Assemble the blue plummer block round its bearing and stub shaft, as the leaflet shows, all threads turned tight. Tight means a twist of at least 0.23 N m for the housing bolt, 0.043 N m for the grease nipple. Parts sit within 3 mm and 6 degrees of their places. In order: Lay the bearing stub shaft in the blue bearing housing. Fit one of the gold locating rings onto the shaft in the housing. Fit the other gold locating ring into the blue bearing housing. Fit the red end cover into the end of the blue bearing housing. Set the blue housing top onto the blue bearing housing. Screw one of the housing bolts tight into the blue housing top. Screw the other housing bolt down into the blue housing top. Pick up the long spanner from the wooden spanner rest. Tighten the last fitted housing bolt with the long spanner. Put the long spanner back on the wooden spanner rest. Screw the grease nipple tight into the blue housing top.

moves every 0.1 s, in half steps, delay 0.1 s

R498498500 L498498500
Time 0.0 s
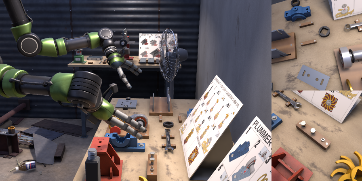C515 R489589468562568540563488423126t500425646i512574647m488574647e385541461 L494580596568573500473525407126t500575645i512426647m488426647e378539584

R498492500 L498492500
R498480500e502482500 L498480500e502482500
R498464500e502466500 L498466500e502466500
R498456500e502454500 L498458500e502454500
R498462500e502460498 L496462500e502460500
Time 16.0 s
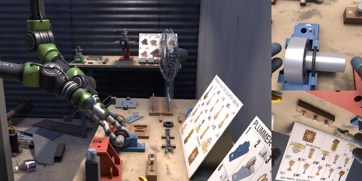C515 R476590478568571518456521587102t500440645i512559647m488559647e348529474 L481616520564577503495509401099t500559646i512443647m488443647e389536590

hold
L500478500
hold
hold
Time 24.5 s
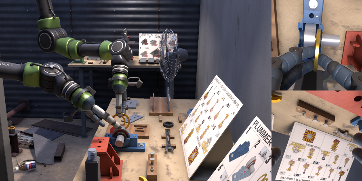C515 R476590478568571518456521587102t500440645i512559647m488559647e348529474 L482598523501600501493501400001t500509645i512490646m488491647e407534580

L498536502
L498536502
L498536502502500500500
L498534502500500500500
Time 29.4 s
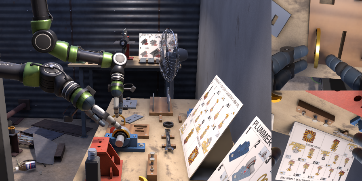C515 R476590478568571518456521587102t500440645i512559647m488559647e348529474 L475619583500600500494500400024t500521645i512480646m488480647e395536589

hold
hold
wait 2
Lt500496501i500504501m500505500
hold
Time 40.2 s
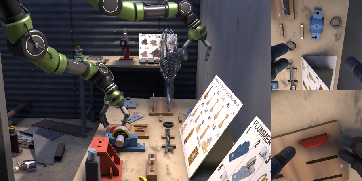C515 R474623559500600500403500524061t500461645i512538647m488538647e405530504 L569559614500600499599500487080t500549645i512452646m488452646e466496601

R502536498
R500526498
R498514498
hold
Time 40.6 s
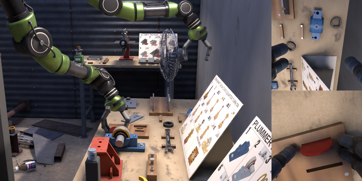C515 R475629559500600500403500524061t500461645i512538647m488538647e409528507 L569559614500600499599500487080t500549645i512452646m488452646e466496601

hold
hold
R498500498498498500500
R498500500498496500500
hold
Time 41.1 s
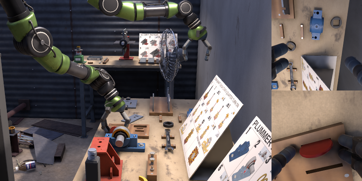C515 R475629559500600500403500523060t500461645i512538647m488538647e409528507 L569559614500600499599500487080t500549645i512452646m488452646e466496601

hold
hold
Rt500504500i500496500m500496500
Rt500507500i500493500m500494500
Rt500504500i500497500m500497500
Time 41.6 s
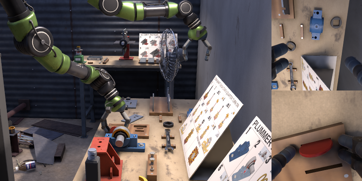C515 R475629559499600499402500522060t500461645i512538647m488538647e409527508 L569559614500600499599500487080t500549645i512452646m488452646e466496601

R498500498t500503500i500497500m500496500
Rt500503500i500497500m500496500
R498494498
R498488498t500503500i500496500m500496500
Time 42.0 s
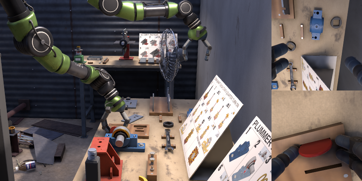C515 R474629559499600499402500522050t500467645i512534647m488534647e409527508 L569559614500600499599500487080t500549645i512452646m488452646e466496601

R498476496t500503499i500496499m500496499
R500462494t500503499i500496499m500496499
R503438484498500500500t500503500
R510418469496500500500m500498500
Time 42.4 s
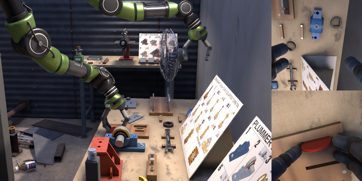C515 R474626559500600499402500522042t500470645i512529646m488529646e408529506 L569559614500600499599500487080t500549645i512452646m488452646e466496601

R518410444494502500500t500502500i500498500m500498500
R524416426492502501500t500500501i500499501m500499501
R521442436t500502499i500499500m500499500
R513468459t500499501i500500501m500500501
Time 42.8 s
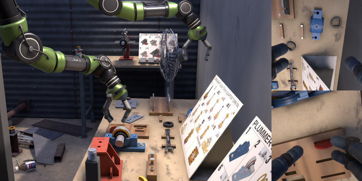C515 R477613551500600496403500523039t500472645i512528646m488528646e403532498 L569559614500600499599500487080t500549645i512452646m488452646e466496601

Rt500499500
R500494494
hold
hold
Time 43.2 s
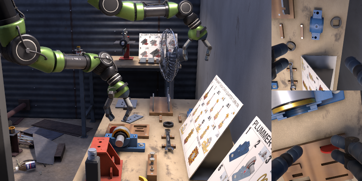C515 R479610548499600495403500523040t500471645i512528647m488528647e402532496 L569559614500600499599500487080t500549645i512452646m488452646e466496601

hold
R489512519504500500500t500494500i500506500m500506500
R481526540506502500500t500490500i500510500m500510500
R474544558508502499500
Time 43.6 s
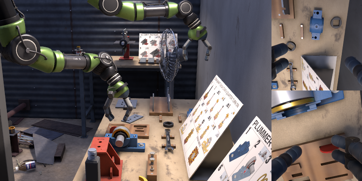C515 R478611549499600496403500523045t500468645i512530647m488530647e402532496 L569559614500600500599500487080t500549645i512452646m488452646e466496601

R473554562508502497500
R478564548
R484570529
R491566513504500500500
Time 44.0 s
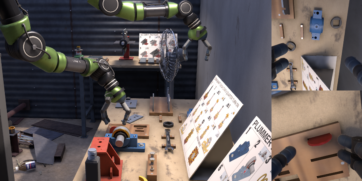C515 R475620558500600499403500524059t500461645i512537647m488537647e404531501 L569559614500600499599500487080t500549645i512452646m488452646e466496601

R494556502
R496536500
hold
R498506498
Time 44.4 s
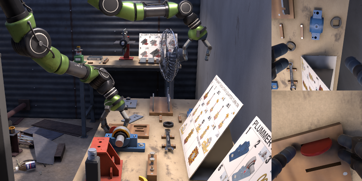C515 R474628559500600500403500524059t500461645i512537647m488537647e408528506 L569559614500600500599500487080t500549645i512452646m488452646e466496601

hold
hold
hold
R498500498500498500500t500508500i500495500m500495500
R500500498500496500500t500510500
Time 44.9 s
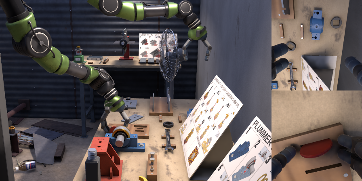C515 R474629559500600500403500524059t500462645i512537647m488537647e408528507 L569559614500600499599500487080t500549645i512452646m488452646e466496601

Rt500505500i500495500m500495500
Rt500504500i500494500m500495500
Rt500499500i500494500m500495500
Rt500503499i500498499m500498499
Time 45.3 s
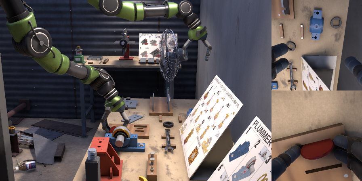C515 R474629559500600500403500522045t500469645i512531647m488531647e408528507 L569559614500600499599500487080t500549645i512452646m488452646e466496601

Rt500504499i500499499m500499499
Rt500506499i500498499m500498499
hold
Rt500504500m500499500
R496496498
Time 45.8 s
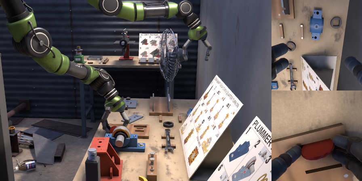C515 R474629559500600500403500522042t500470645i512531647m488528646e408528507 L569559614500600499599500487080t500549645i512452646m488452646e466496601

R496480498
R498460494
R503432484504500500500i500496499m500499500
R510412467506500500500
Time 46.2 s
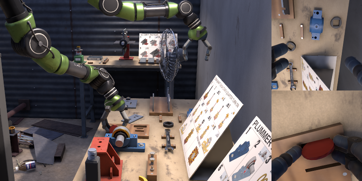C515 R474627559500600500403500522042t500471645i512531647m488528646e407529505 L569559614500600499599500487080t500549645i512452646m488452646e466496601

R518406442510500499500
R526414420510500499500
R533436401512500499500
R536460393512500499500
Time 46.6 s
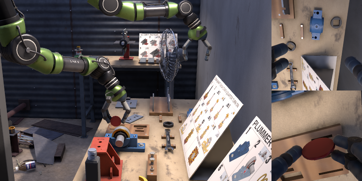C515 R477614552500600504403499522042t500471645i512531646m488527646e400533495 L569559614500600499599500487080t500549645i512452646m488452646e466496601

R533482403510500499500
R526494422
R516498451
R506500473502500500500
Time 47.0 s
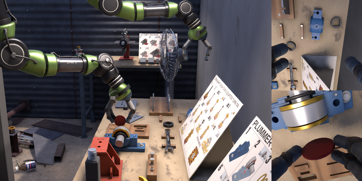C515 R482609538500599510403498522041t500471645i512531646m488527646e396535487 L569559614500600500599500487080t500549645i512452646m488452646e466496601

hold
hold
hold
hold
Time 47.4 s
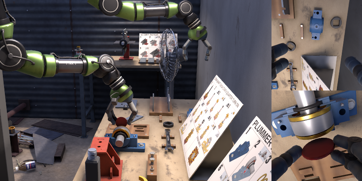C515 R483609534500599511402498522041t500471645i512531646m488527646e395535486 L569559614500600499599500487080t500549645i512452646m488452646e466496601

R500512496496504498500
R502524496494506498500
R502532496494506498500
R502532496
R500530496
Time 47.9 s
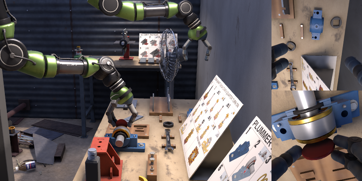C515 R484612534501600509403499524041t500471645i512531646m488527646e396535487 L569559614500600500599500487080t500549645i512452646m488452646e466496601

R498526498
R498524496
R496522496
R496516496
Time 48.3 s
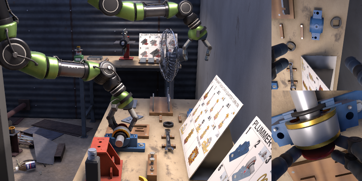C515 R484617534501600508403499525042t500471645i512531646m488527646e398534488 L569559614500600499599500487080t500549645i512452646m488452646e466496601

hold
Rt500502499i500497500m500499500
hold
hold
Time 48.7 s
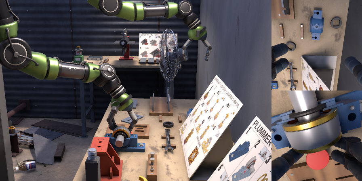C515 R484618534501600508403499525037t500474645i512528646m488527646e398534488 L569559614500600499599500487080t500549645i512452646m488452646e466496601

Rm500499500
hold
hold
Rt500499501
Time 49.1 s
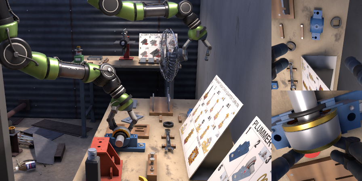C515 R484618534501600508403499525035t500475645i512528646m488526646e398534488 L569559614500600499599500487080t500549645i512452646m488452646e466496601

Ri500499501 Lt500501501i500499501m500499501
Lt500508502i500492502m500492502
Ri500498500 Lt500516502i500485502m500485502
R498504494 Lt500522500i500482501m500482501
Li500482498m500482498
Lt500511498
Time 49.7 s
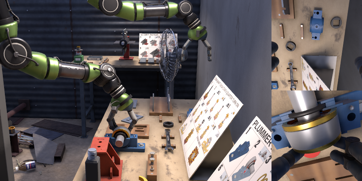C515 R484618534501600508403499525035t500475645i512528646m488526646e398534488 L569559614500600499599500487117t500568647i512434648m488435648e466496601

hold
hold
Li500499500m500499500
R498502496t500498500i500499500m500501500 L493498492500508500500t500492500i500509500m500509500
R498498500t500493501i500504501m500505501 L487498483500524500500t500488500i500513500m500513500
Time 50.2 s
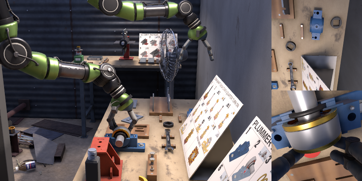C515 R484618534501600508403499525035t500475645i512528646m488526646e398534488 L569559614500600499599500487126t500575646i512426646m488426646e466496601

R498494506t500488501i500509501m500510501 L475500468502546498500t500489500i500512500m500512500
R499486508t500487501i500510501m500511501 L464500453504570494500t500489500i500511500m500511500
R499470508t500489500i500510500m500508500 L453500441505588486500t500489500i500511500m500512500
R498444506502500498500t500495500i500505500 L449502436508598477500t500489500i500511500m500512500
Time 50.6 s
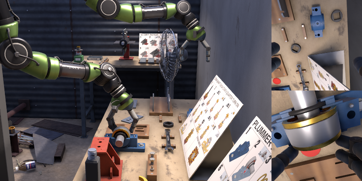C515 R484617535501600508403499525055t500463646i512535647m488535647e398534488 L566559609501600501593499463101t500560646i512442647m488442647e464500601

R498420494504504498500t500499500i500502500 L445502432510600469500t500489500i500511500m500511500
R500400474506508496500 L447502432513600463500t500489498i500512495m500512494
R502390446511514491500 L447502432517600461500t500489494i500512491m500512490
R504390419515522487500 L447504434523598458500t500488488i500513485m500512485
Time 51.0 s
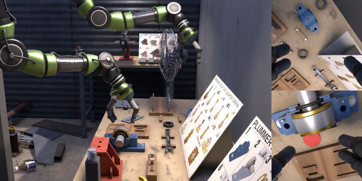C515 R484606534503599510404500527061t500461646i512539647m488538647e395535486 L559559599518598502561490421071t500546645i512458644m488458644e454511599

R505390401519526485500 L447504434527598460500t500489485i500504493m500504493
R506392391521530482500 L447504432531596462500t500496493i500503493m500503493
R507392387521532480500 L447504432535596463500t500498496i500500499m500500499
R507392385521532480500 L447504432537596465500t500498501i500503498m500503498
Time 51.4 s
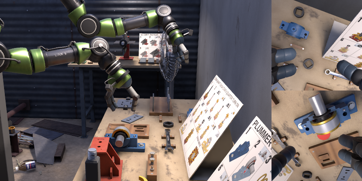C515 R486589520513597519409504540061t500461646i512539647m488538647e386536479 L551560589540592501512496401051t500535632i512466633m488467632e443520596

R507392385518532479500 L447506432542596469500t500498497i500501498m500501499
R505392387518532479500 L447504432546594470500t500497499i500502499m500503499
R506392389516532477500 L447504430548594474500t500494498i500504499m500504499
R506392389516534475500 L447504430550592476500t500500499i500500499m500499499
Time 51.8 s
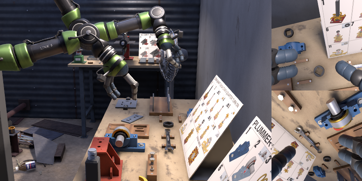C515 R488572503527593526418509556061t500461646i512539647m488538647e376536476 L544561579555584497463520409046t500532630i512468631m488469631e435524592

R508392389514534475500 L447504430552592478500t500502499m500498500
R505392387514534475500 L447504430554592478500
R508392389512532473500 L447506430557590480500i500499500
R506392389512532473500 L447504430559590479500
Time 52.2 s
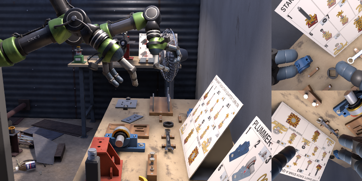C515 R489555485544586527430513570061t500461646i512539647m488538647e370535477 L536562568562578490431548446047t500533630i512468630m488468631e430527587

R506394391510532473500 L447504430559588481500
R506394391508532473500 L447504430561588481500
R507402401506530473500 L445504430561588483500
R504418417504526478500 L447504430561588483500
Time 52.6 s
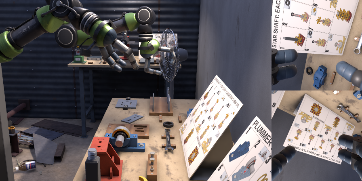C515 R491539468560577523445518582061t500461646i512539647m488538647e370535480 L528562557564575484424565500048t500533629i512468630m488468631e424529582

R502440442505520482500 L447504430561590485500
R499464466 L447504430561590485500
L447502430561590485500
L447502430559590487500
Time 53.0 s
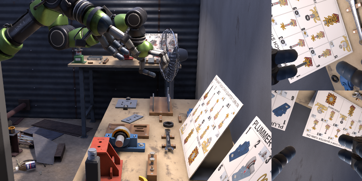C515 R492530459568571518456520587061t500461646i512539647m488538647e371535481 L520563546562576478443562554048t500533629i512468630m488468631e418531578

L449502432559590489500
L449502432557590490500
L449504432558592492500
L449504432556592492500
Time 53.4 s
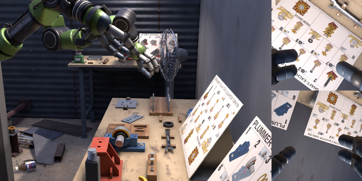C515 R492529459569570518456521588061t500461646i512539647m488538647e372535481 L513564535555580474482541589048t500533629i512468630m488468631e413532576

L449502432556594494500
L449502432554594496500
L451502434552596498500
L451502434550596500500
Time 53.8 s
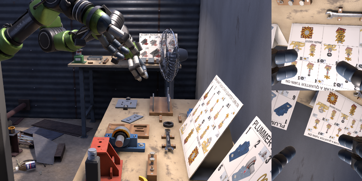C515 R492529459569570518456521588061t500461646i512539647m488538647e372535481 L505565524544586474530513594048t500533629i512468630m488468631e409533574

L453502433548598504500
L453502435547598508500
L455502435545598515500
L457502437544596519500
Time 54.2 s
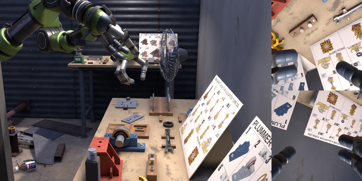C515 R492529459569570518456521588061t500461646i512539647m488538647e372535481 L497565514529593479574493567048t500533629i512468630m488468631e407533573

L459502439542596523500
L462502443538594523500
L466500450534584521500
L473500462525568518500
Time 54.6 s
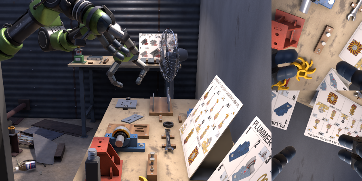C515 R492529459569570518456521588061t500461646i512539647m488538647e372535481 L491566504509599491598493521048t500533629i512468630m488468631e410531568

L480500475517546513500
R498498502 L489498487509526507500
hold
L496498500
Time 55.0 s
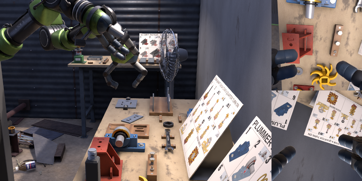C515 R492529458569570518456521588061t500461646i512539647m488538647e372535481 L488566500501600500600499495048t500533629i512468630m488468631e413530564

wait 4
R496498504
R496498506 L496498504
hold
hold
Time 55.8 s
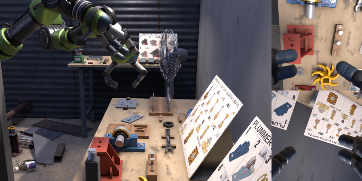C515 R492529459569570518456521588061t500461646i512539647m488538647e372535481 L488566500500600500600500494048t500533629i512468630m488468631e413530564

hold
hold
B500504500
B500514500
R498498504 B500529500
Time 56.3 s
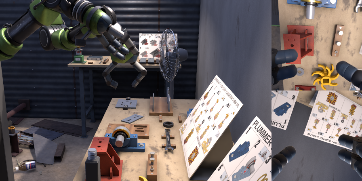C515 R492529459569570518456520588061t500461646i512539647m488538647e372535481 L488566501500600500600500495048t500533629i512468630m488468631e413530564

B500544500
L499498516 B500555501
B500561501
B500561501
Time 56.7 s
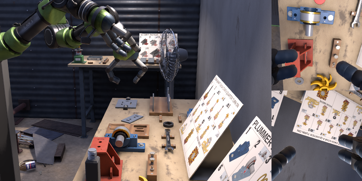C515 R493529478569570518456520588061t500461646i512539647m488538647e372535497 L489566520500600500600500495048t500533629i512468630m488468631e413530581

B500556500
B500546500
B500532500
B500516501
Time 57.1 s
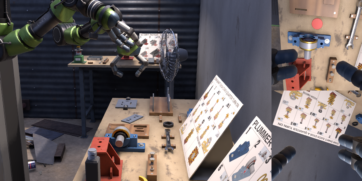C515 R495529502569570517456521587061t500461646i512539647m488538647e374535520 L490566543500600499600500495048t500533629i512468630m488468631e415530603

hold
hold
hold
hold
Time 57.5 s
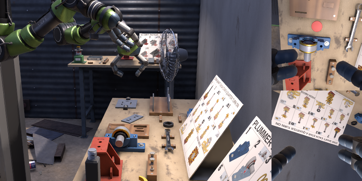C515 R495529502569570518456520588061t500461646i512539647m488538647e374535524 L490566543500600500600500495048t500533629i512468630m488468631e415530607

hold
hold
hold
hold
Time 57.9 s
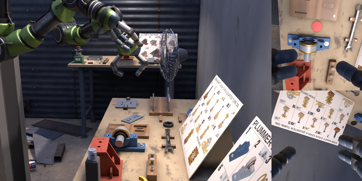C515 R495529503569570518456521587061t500461646i512539647m488538647e374535524 L490566544500600499600500495048t500533629i512468630m488468631e415530607

hold
L498500498
R498504502e502506500 L498506502e500506500
R498514504e502516500 L498514504e500516500
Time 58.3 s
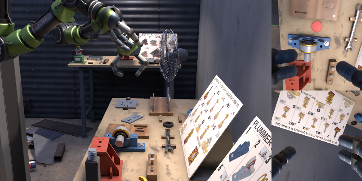C515 R495529502569570518456520587061t500461646i512539647m488538647e374535524 L490566544500600500600500495048t500533629i512468630m488468631e415530607

R498528504e502530500 L498528504e500530500
R498540504e502544500 L498540504e500542500
R498552502e500552500 L498552502e500552500
R498564500e496556500 L498564500e500556500
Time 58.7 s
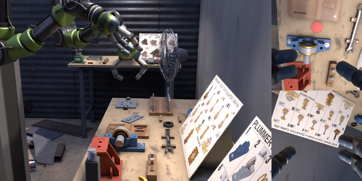C515 R495534503569570518456521587061t500461646i512539647m488538647e374538524 L490571544500600499600500495048t500533629i512468630m488468631e415533607

R496568500e494556500 L498568500e498558502
R496566502e496556500 L498566502e500558500
R496560502e498558500 L496560502e500558500
R498558504e500558500 L496558502e500558500
